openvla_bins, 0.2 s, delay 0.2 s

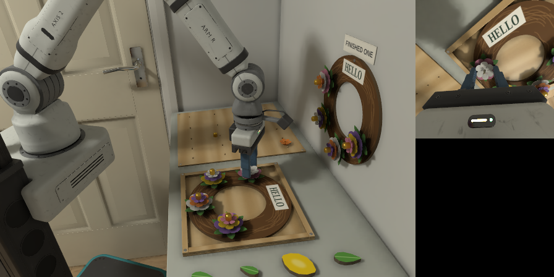R 105 72 783, 8 87 49, -42 48 -77, 39. Base. Camera 499, -8 -87 -50

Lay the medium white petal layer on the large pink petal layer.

128 128 128 128 128 128 126 128 128 128
